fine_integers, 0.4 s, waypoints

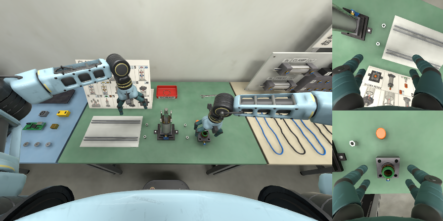R 382 -206 77, 0 0 -100, -2 -100 0, 83, tips 19 -50 131, 19 50 131, -19 50 131, -19 -50 131. L 474 165 164, -8 -2 -100, -29 96 0, 103, tips 19 60 131, 19 -59 130, -19 -59 131, -19 60 131. Base. Head 0 54. Camera 127 0 621, 58 0 -81, 0 -100 0
38164,-20604,7746,-31409,313,-18,8322,1889,-4988,13089,1857,4954,13112,-1857,4957,13105,-1857,-4955,13113,47383,16524,16437,4529,-30227,159,10317,1855,6004,13102,1857,-5934,13047,-1857,-5929,13054,-1857,5963,13075,0,0,0,-2,9476

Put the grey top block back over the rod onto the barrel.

38164,-20604,6746,-31416,315,-18,8373,1886,-5010,13087,1857,4990,13108,-1857,4993,13100,-1857,-4991,13109,47465,16503,16469,4532,-30224,162,11170,1855,6601,13062,1857,-6651,13081,-1857,-6651,13098,-1857,6511,13105,7,-1,-2,-1,9473
